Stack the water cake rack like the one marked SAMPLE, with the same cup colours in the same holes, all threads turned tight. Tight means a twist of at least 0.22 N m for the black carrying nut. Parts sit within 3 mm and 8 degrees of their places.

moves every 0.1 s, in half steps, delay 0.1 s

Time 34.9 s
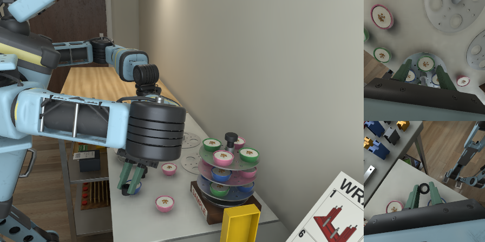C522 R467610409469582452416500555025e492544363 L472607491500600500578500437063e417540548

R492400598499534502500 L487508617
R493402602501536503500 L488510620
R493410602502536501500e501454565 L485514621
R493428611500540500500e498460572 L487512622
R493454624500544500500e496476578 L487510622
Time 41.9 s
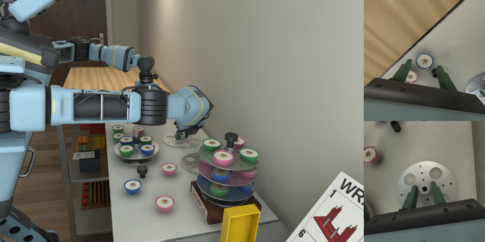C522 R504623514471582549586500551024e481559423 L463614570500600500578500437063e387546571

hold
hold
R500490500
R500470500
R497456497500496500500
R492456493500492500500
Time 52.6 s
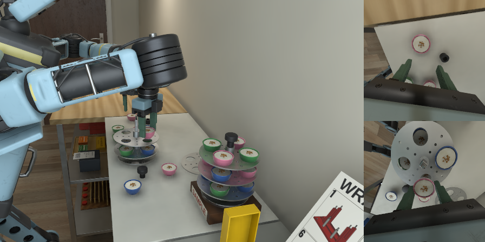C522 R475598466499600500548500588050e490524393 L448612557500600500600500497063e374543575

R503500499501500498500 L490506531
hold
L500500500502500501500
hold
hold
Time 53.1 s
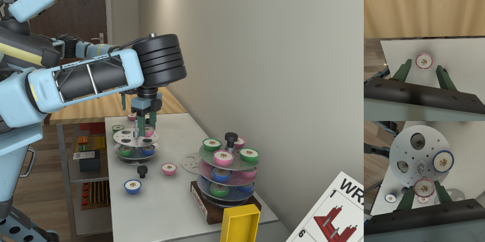C522 R475598467500600500548500588050e490524393 L446613563500600500600500502063e372544575

hold
R500506500 L500510500
R503514499 L501522498
R503524499 L501534498
R501528498 L500540500
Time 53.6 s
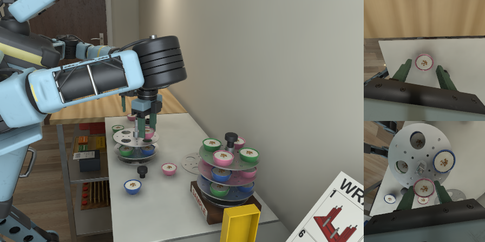C522 R475601466500600500548500588050e490525393 L446618562500600500600500501063e372545575

R501522498e500504506 L500534500
R500512500 L500522500
R500504500 L500508500
L498504499
hold
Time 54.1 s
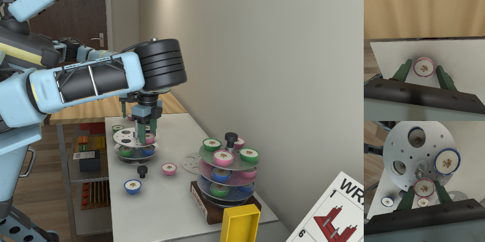C522 R475605466500600500548500588050e490526394 L446623563500600500600500501063e373547575

hold
R500500500500500500513 L500500500500500500460
L500500500500500500460
L500500500500500500460
L500500500500500500460
L500500500500500500490
L500500500500500500490
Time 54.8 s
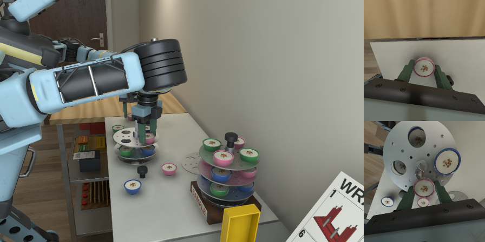C522 R475605466500600500548500588058e491526394 L446623563500600500600500501050e373547575

L500500500500500500490
hold
R500484500 L500490500
R500458500 L500470500
R498450495 L501458492
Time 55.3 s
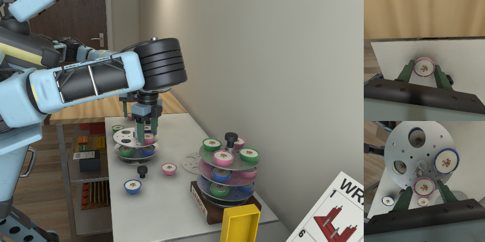C522 R475600466500600500548500588063e490524393 L446620563500600500600500501050e373546575

R496464481500498500500 L502462479
R495478453500496500500 L504464450e510480497
R491488413500490500500 L510454414e526474493
R487504385500488500500 L513446385e544474487
R484530376499486502500 L513446372e554474482
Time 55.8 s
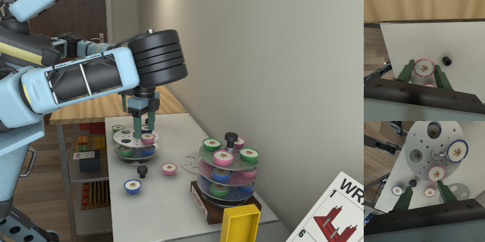C522 R473595449500600501543499590063e490522375 L448608545500600501600500501050e378541574

R486552381497486501500 L514450370e563470475
R488574388497488501500 L512460370e570472469
R489572408498490499500 L513470368e581476458
R489556434500494500500 L514486364e589484449
R496532462500496500500 L515494362497500501500e593488437
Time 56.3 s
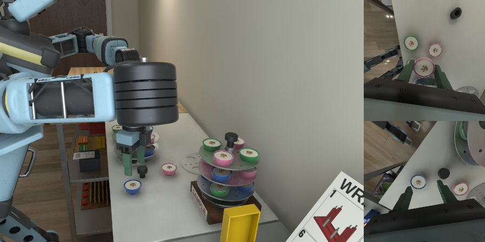C522 R470611423500600500533500594063e487532351 L452599509500600501600500502050e399534564

R498514484 L514500364
L511500384
L507500415
L504500450
L501500481
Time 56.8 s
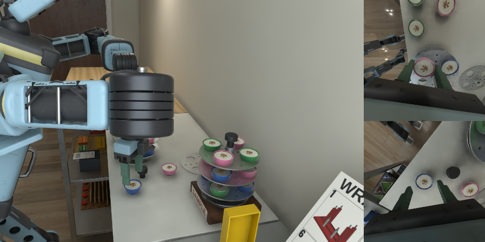C522 R469613420500600500533500594063e486533349 L455599482500600500600500502050e416533548

L501500498
hold
hold
hold
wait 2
R500510500 L500506500
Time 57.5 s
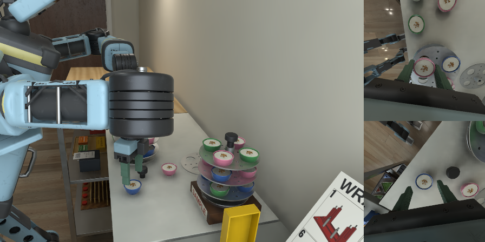C522 R469613421500600500533500594063e486533349 L455599482500600500600500502050e417534548

R501522498 L500514500
R501534498 L500524500
R501540498 L499526502
R500534500 L499520502
R500522500e503504508 L500512500
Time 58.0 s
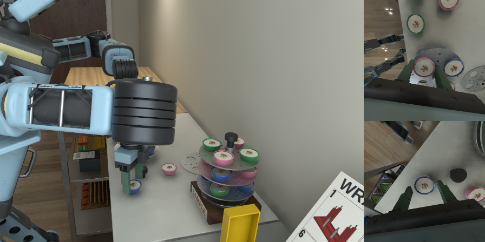C522 R469621420500600500533500594063e488537351 L455604482500600500600500502050e417537548

R500510500
L500502500
hold
R500500500
R500500500500500500460 L500500500500500500513
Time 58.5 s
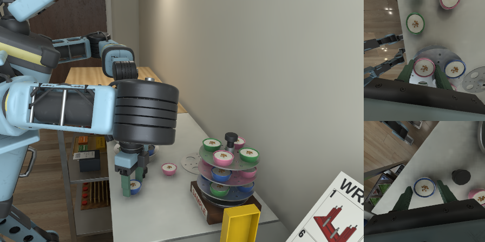C522 R469622420500600500533500594063e488537351 L455605482500600500600500502050e417537548

R500500500500500500460
R500500500500500500460
R500500500500500500490
R500498500500500500490 L500496500
R500480500500500500490 L500472500
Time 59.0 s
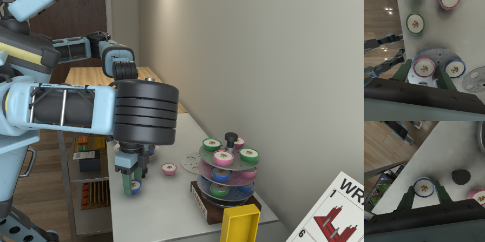C522 R469622420500600500533500594050e488537351 L455604482500600500600500502063e417537548

R499462502 L499450502
R498458510500496500500 L501458509498500499500e489474506
R492460525500490500500 L504480523496498500500
R485446554498482499500 L510500557487496501500
R477432581500474500500e515450583 L517514590477494500500
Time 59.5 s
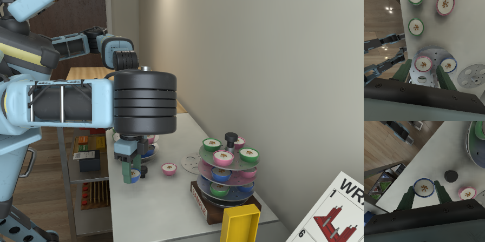C522 R468611426500600500526500597050e489531356 L456597488500600495600500503063e411534553

R472432601500466500500 L519526612471492497500
R467442607500462500500 L518530619471492497500
R466464611500460500500 L520534619471490497500
R467484612500460500500e498490621 L522534620471490497500e432540538
R473496591500468500500e493496596 L522534620472492495500e445534526
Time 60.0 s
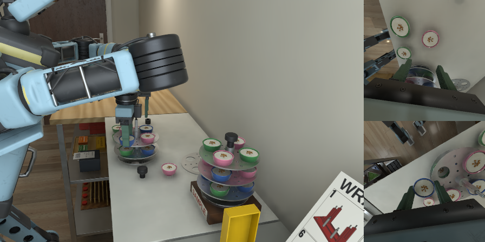C522 R459599455500600499491501600050e490522387 L461605519503595468599501511063e390547570

R482498562502480501500e491500561 L522534620472492495500e462536515
R493500529502490501500 L521532618472492494500e476538508
L519532610472492494500e491536501
L515524587478494496500
L510518557486496497500
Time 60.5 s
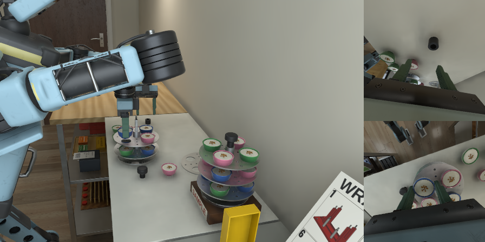C522 R457598463500600500481500598050e489522396 L466613549510583446598500518063e384556571

L504510527
L502502507
hold
hold
hold
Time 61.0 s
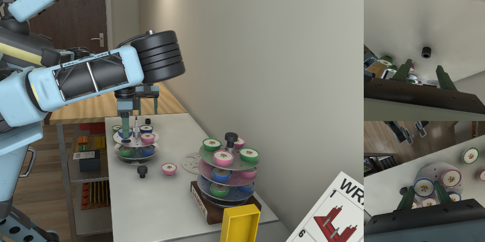C522 R457599463500600500481500598050e489522396 L466614553511582444598500519063e385557571

R502506501 L500510500500500500479
R503514499 L501520498
R503524499 L501534498
R502526501 L501540498
R502520501 L500536500
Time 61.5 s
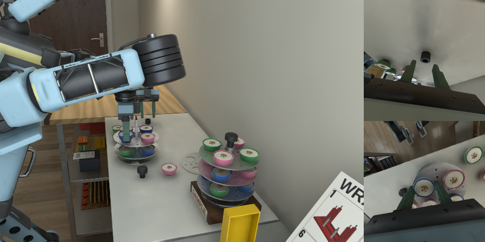C522 R458603463500600500481500598050e490525396 L466621552511582444598500519042e386560570

R500512500 L500522500
R500506500
hold
hold
R500502500500500500513 L502500501500498500460
L500500500500498500460
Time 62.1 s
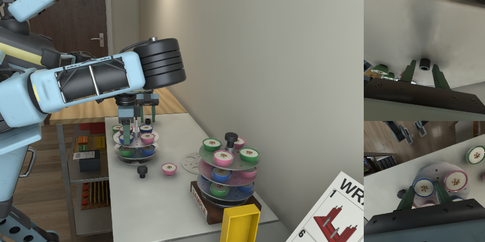C522 R458605463500600500481500598050e490526396 L466624552511582444598500519042e386562569

L500500500500500500460
L500500500500500500471
hold
hold
R500484500 L500490500
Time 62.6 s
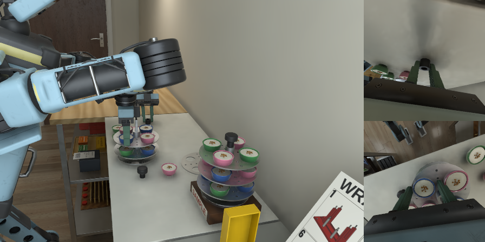C522 R458605463500600500481500598063e490526396 L466624552511582444598500520025e386562570

R500458500 L500470500
R500444500 L500458494
R499450497500498500500 L498460484
R513462488499488504500 L499452465e493474508
R533472470497472507500 L501432436e493464508
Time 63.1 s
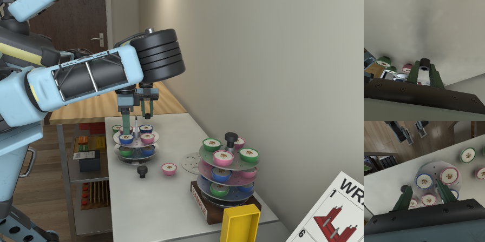C522 R459593462499600499477500597063e489521393 L466614549511582444598500520025e384557571

R556490451495452513500 L501418415
R572518431492436516500 L499416408
R584538421489428517500 L499416408497502501500
R589542419485424516500 L498414405
R589542425482422514500 L498420400e523460492
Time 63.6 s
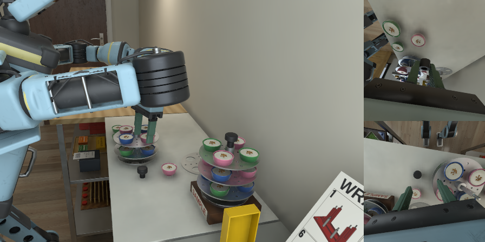C522 R478598444488598487428500569063e492531375 L466591524511582444598500519025e385548571

R589540436480420512500 L499436392500500500500
R590538468477420508500 L499458386
R590534518477418504500e504512583 L500480378
R588528560476418501500e498510621 L499494375
R588524583475418497500e487512634 L497500374
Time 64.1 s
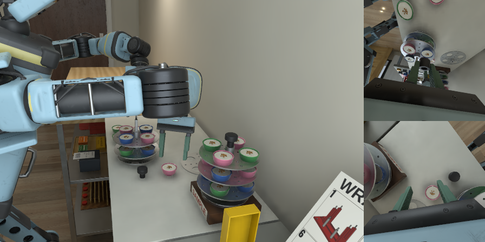C522 R502607441498592461400499502063e493537388 L466581492511582444598500519025e396541566

R587524592477418493500e476516634 L498498388
R587526592478418489500e467520623 L500500416
R579522584482426486500 L500500451
R558514567487444489500 L499500480
R535508543493466491500 L500500496499500502500
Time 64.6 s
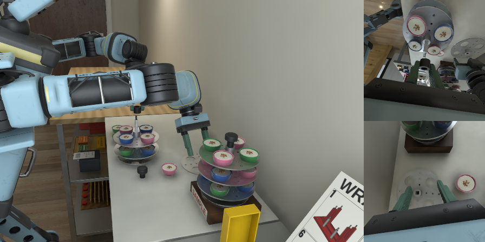C522 R523613463532583455420499440063e486543416 L466581473511582444598500519025e406539559

R515502521498484493500
L500500500500500500500
R501498503501498498500 L500500500
hold
hold
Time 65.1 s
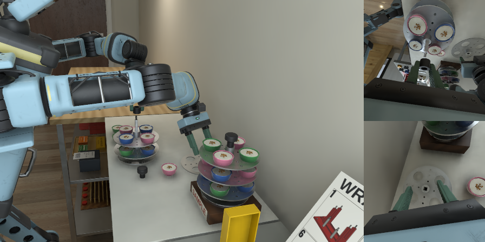C522 R525614465538582457425500434063e485543418 L466581473511582444598500519025e406539559

hold
R500510500500500500477 L498504499
R503522499 L497510501
R503534499 L497520501
R503540499 L497530501
R501536498 L498538499
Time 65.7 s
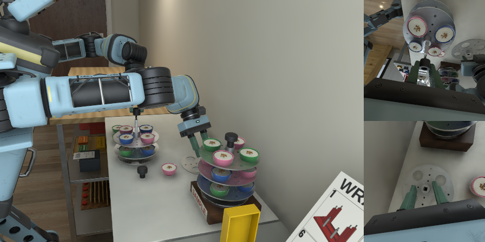C522 R525619465538582457425500434040e485548419 L466584473511582444598500519025e406541559

R500522500 L500542500
R499510502 L500550500
L502554501e502522501
R502500501 L502542501e499514502
L501522503
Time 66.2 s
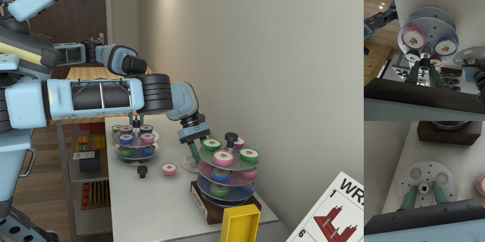C522 R525623465538582457425500434040e485550420 L465597473511582444598500519025e406547559

hold
L501504503
hold
hold
L500500500
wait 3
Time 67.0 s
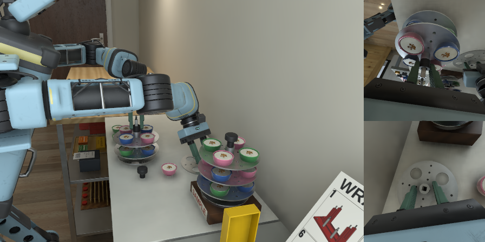C522 R526623465538582457425500434040e484550420 L465598473511582444598500519025e406547559

R500500500500500500460 L502500501500500500538
hold
hold
hold
hold
hold
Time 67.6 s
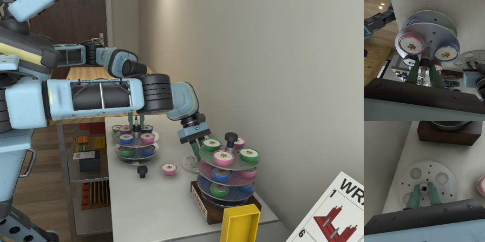C522 R526623465538582457425500434022e484550420 L466598473511582444598500519040e406547559

hold
L498500499
hold
hold
R500494500 L499490508
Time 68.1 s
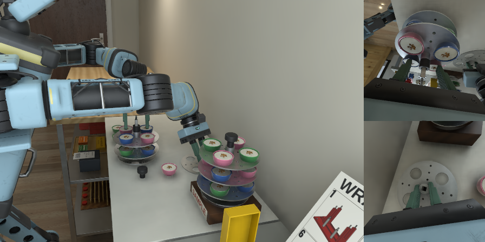C522 R526623465538582457425500434022e484550420 L465598473511582444598500519063e406547559

R500474500 L495462528
R497458501500498500500 L490444541
R489454502500494500500 L490458537
R473450503500484500500 L484486535504500501500
R455428506500468500500 L473508552508500501500
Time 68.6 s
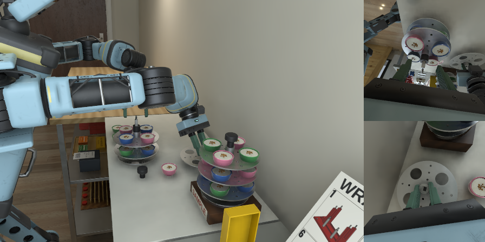C522 R523613465541582459429500430022e486543416 L463589482511582445598500519063e400543564

R436408510500454500500e508418456 L460526570512500502500e445498532
R424398513500448500500e502412456 L448542583514500503500e436502533
R420396514499444502500e497418458 L444552588516500504500e429508535
R418400513497442501500e493426458 L444558590516500504500e428512530
R413410514498440499500 L444556588516502502500e428512526
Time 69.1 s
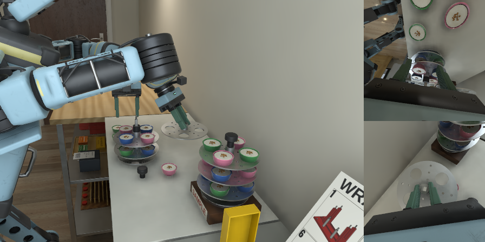C522 R503587468555582483471500404022e487521404 L450601504509589455598500520063e382545573

R402438515500432500500 L444554588516502502500e427510521
R388470517499422502500 L447552580516500504500
R379496519498414499500 L461538562511500504500
R381510518500416500500 L476526540507500503500
R408512516499436502500 L491512518
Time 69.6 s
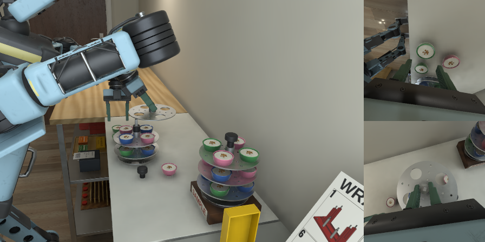C522 R474579473553581524541500409022e486514397 L438612523507594466598500519063e367548576

R440508511499458502500
R470506506499480502500 L500500500
R493502502500494500500
hold
R500500500
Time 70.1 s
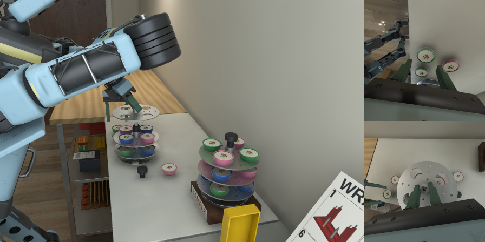C522 R466580474547582533557500418022e486515397 L437613523506594466598500519063e366548577

hold
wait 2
R499506502e499496502 L502510501
R499514504 L502520501
R499524504500498500500 L499534502
R499532502 L499542502
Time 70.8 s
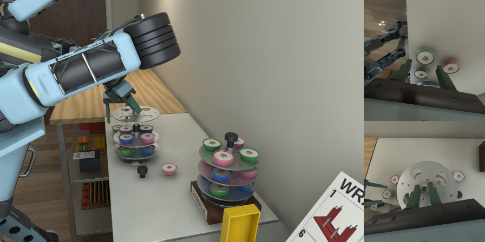C522 R466583474547582533558500418022e486516398 L437617523506594466598500519063e367549576

R500538500 L502534501
R500542500 L502522501
R500534500 L500510500
R500522500
R500510500
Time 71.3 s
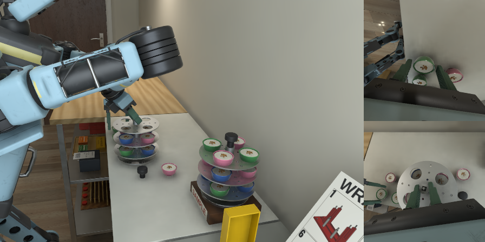C522 R466592475547582533558500419022e488521401 L438622523506594466598500519063e368551576

hold
hold
hold
R500502500500500500518 L500500500500500500460
L500500500500500500460
L500500500500500500460
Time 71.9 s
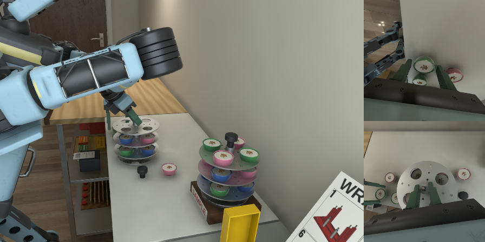C522 R466593474547582533558500419030e488522401 L438622523506594466598500519051e368551576

L500500500500500500490
R490482494 L500490500500500500490
R472452483 L500470500500500500490
R470442473499500502500 L500458496
R480458469496498505500 L502458490
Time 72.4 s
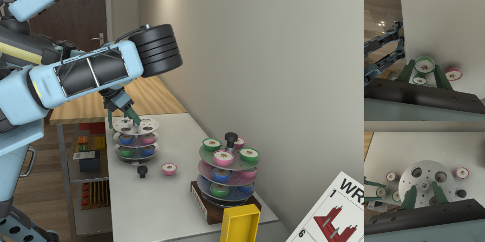C522 R462586472547582534558500419040e486516399 L438618523507594466598500519050e367550576

R496478449488492515500 L510450474e520474497
R512490414478484528500e513502383 L521430452
R523512391471480536500e514522359 L526414437
R526544388468478537500e510548375 L528406429
R525580398467478535500e510566401 L527416425
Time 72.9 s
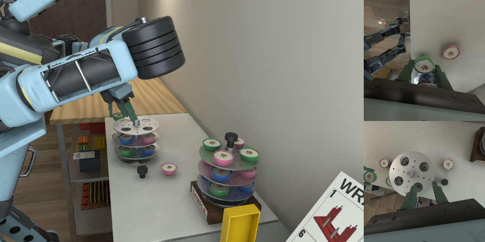C522 R464584452524594522568500426040e489520371 L442600512507594466598500519050e377541574

R525598409469480529500e504566429 L533430421
R519594424474484522500e502554451 L537456411
R513570445481490516500 L541478400
R508540469488494508500 L536492407500500500500
R505516487 L527498431
